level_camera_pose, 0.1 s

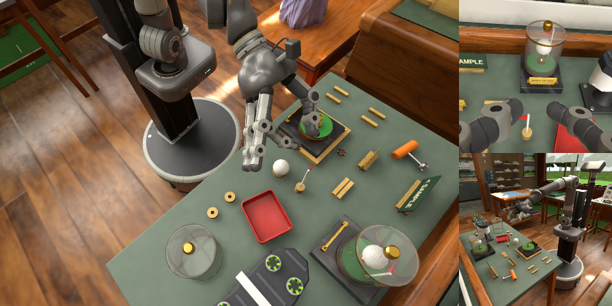R 103 419 263, 49 56 -67, -79 -6 -62, 24, tips 0 -25 176, 30 125 157, 0 22 178, -30 116 164. Base. Camera 1501, -7 88 48, 100 8 0
R526605316549556433421494438024t500500500i500500500m500500500r500500500 B500500500

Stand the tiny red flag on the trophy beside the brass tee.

R526610316549556433421494438024r500505496
